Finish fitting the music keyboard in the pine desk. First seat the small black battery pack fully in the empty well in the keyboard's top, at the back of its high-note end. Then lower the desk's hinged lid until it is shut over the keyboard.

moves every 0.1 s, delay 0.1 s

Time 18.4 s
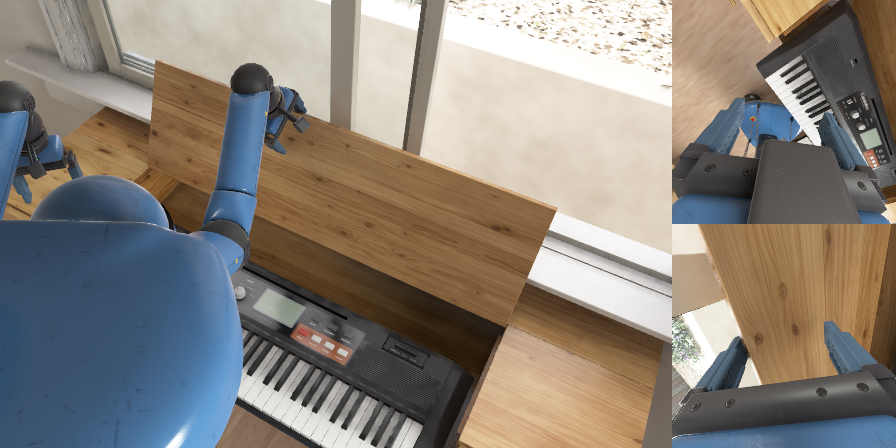C549 R478714504525586545458551425093e455697406 L360721460500600500596500527094e351687384

R483492469497500501462
R486495474499500501500
R489500479500500500469
R491504483501500499500
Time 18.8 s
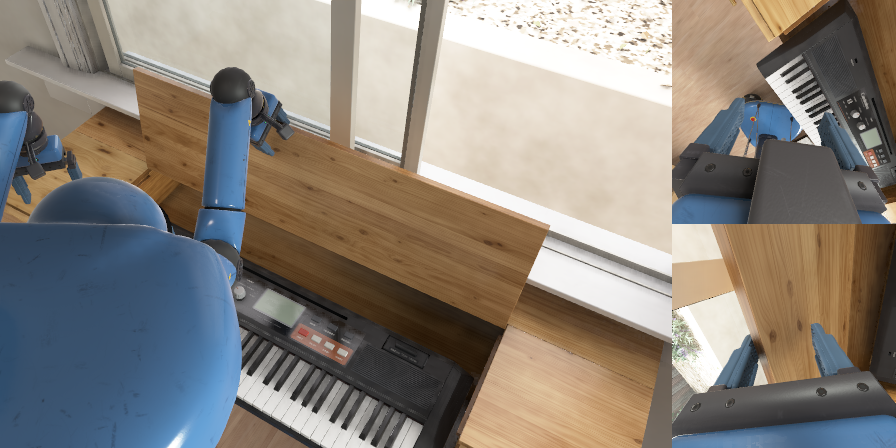C549 R472709492525586545458551425057e452703400 L360721459500600500596500527094e351687384

R492503485503500498500
R491502484505500497500
R490502481506500497500
R486503474508500496500
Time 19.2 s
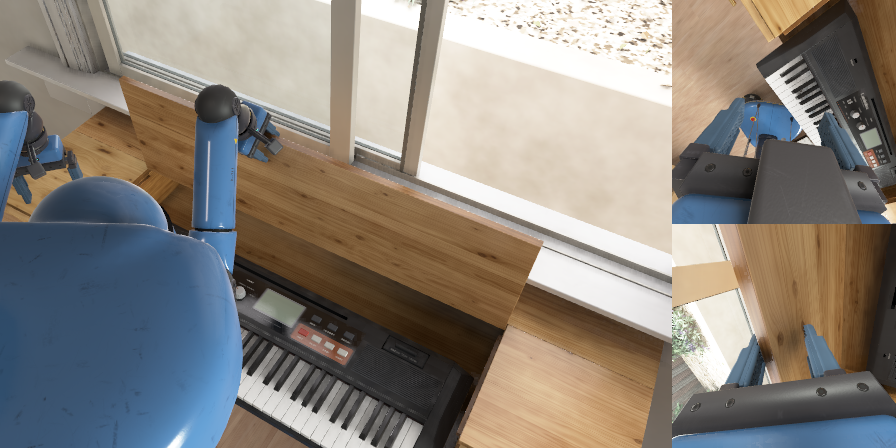C549 R468709485528582550460558429048e449709393 L360721460500600500596500527094e351687384

R483504468510500494500
R480507462510500494500
R478509459510500495500
R479513460510500495500
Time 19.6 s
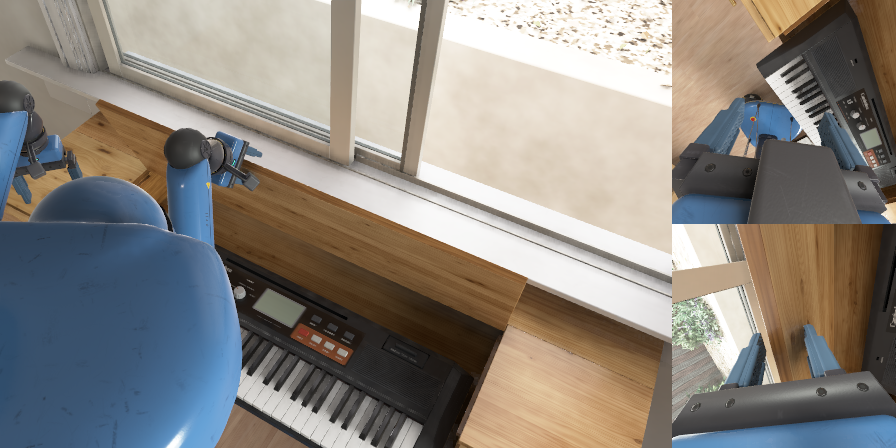C549 R459712470534571561465570438048e444719375 L360721459500600500596500527094e351687384

R480518461508500496500
R481522463507500496500
R481526465506500497500
R482529467505500498500
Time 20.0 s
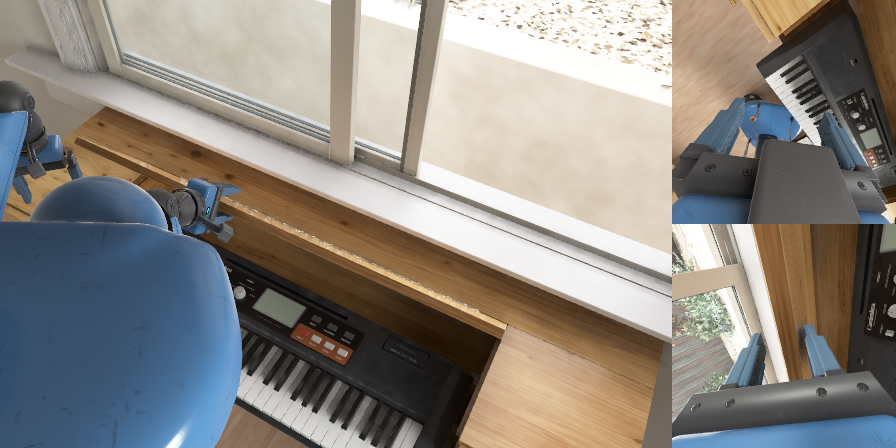C549 R450722453538562568470579446048e444726349 L360721460500600500596500527094e351687384

R484532469504500498500
R486536473503500498500
R487540476
R488542479502500499500
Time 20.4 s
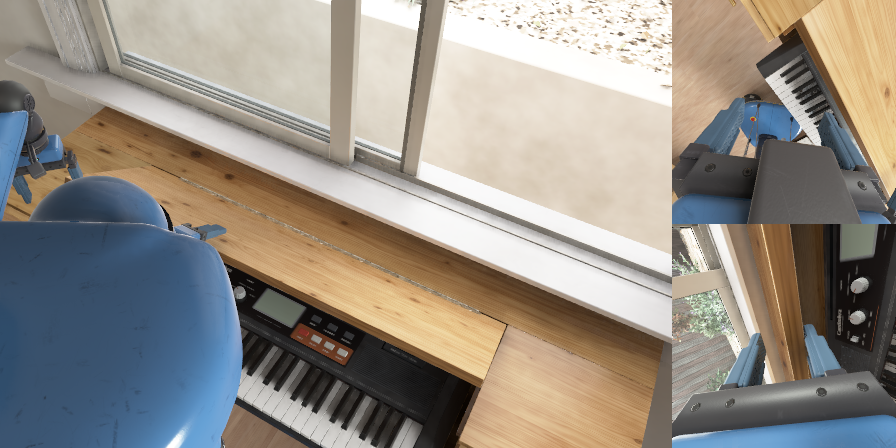C549 R443738440540558571472581449049e451726330 L360721460500600500596500527094e351687384

R490543482
R492542486501500500500
R495540491502500500500
R496533494
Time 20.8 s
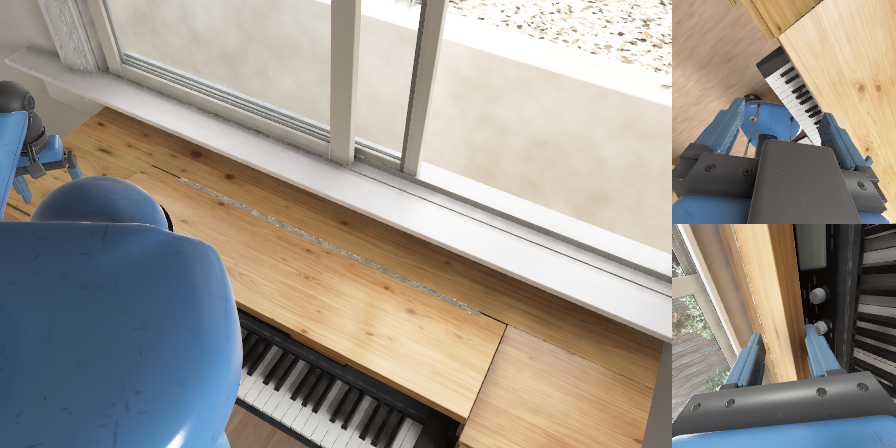C549 R439758433541556572472583451049e456725322 L360721460500600500596500527094e351687384

R497526496
R498519498500500500500
R499514499
R499511499501500500500
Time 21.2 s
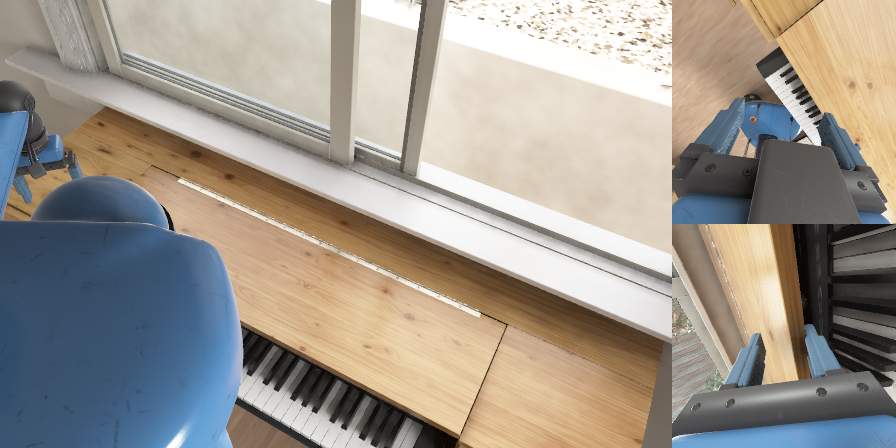C549 R438771432541555573473583452049e457725323 L360721460500600500596500527094e351687384

R499511499
R499510498
R498507497
R499506496
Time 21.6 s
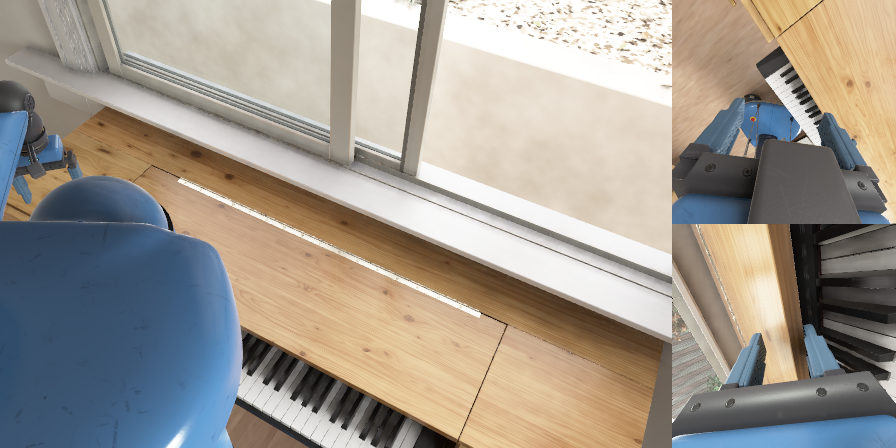C549 R438775431541554573473584453048e457725324 L360721460500600500596500527094e351687384

R500503498
hold
hold
R497495492500500500504
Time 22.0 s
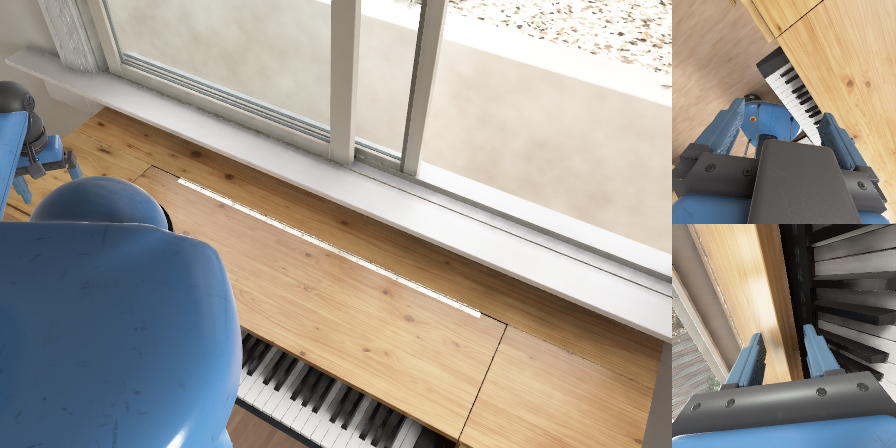C549 R437777431541555573473584453048e457725324 L360721460500600500596500527094e351687384

R492490484500500500511
R489487478
R486487475500500500516
R485488472
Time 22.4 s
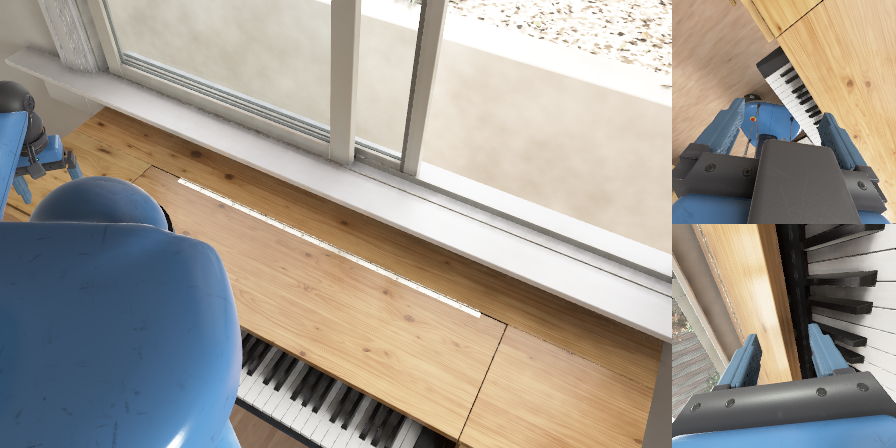C549 R433772423541555573473584453065e461724322 L360721459500600500596500527094e351687384

R485490471500500500504
R487492477
R491495484
R496498492
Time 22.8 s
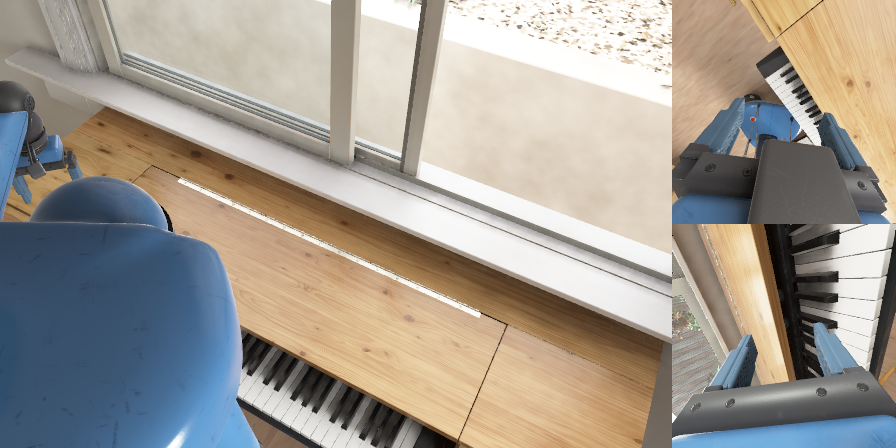C549 R427768412541554573473584453070e468723324 L360721459500600500596500527094e351687384

R499499497
hold
hold
hold
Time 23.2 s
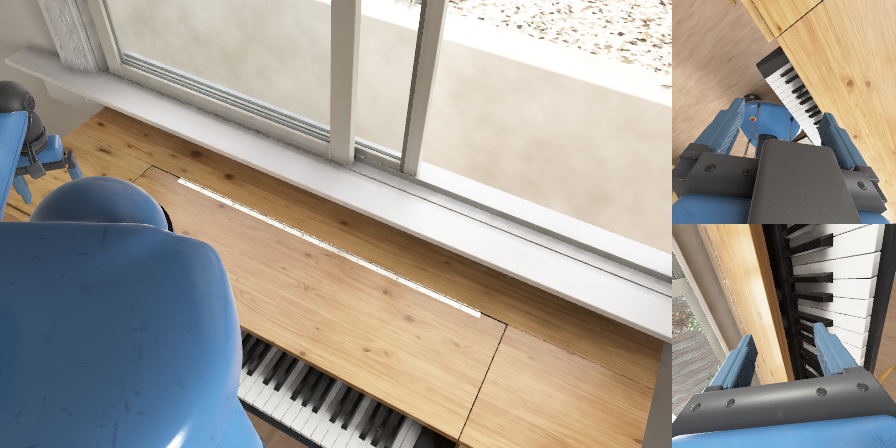C549 R427768411541555573473584453070e469723324 L360721459500600500596500527094e351687384

hold
hold
hold
hold
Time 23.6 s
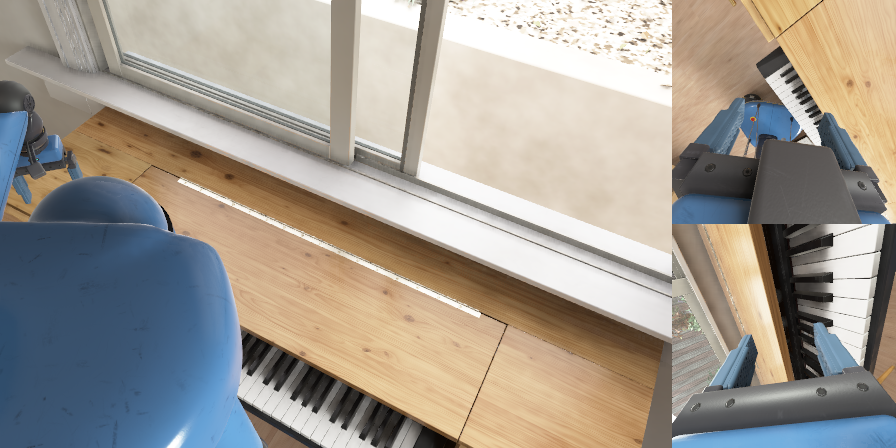C549 R427768411541555573473584453070e468723324 L360721459500600500596500527094e351687384

hold
hold
hold
hold
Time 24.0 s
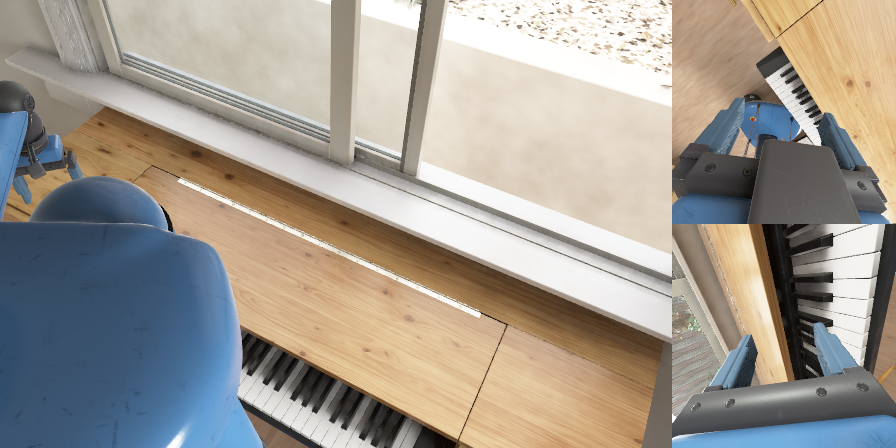C549 R427768411541555573473584453070e468723324 L360721459500600500596500527094e351687384

done
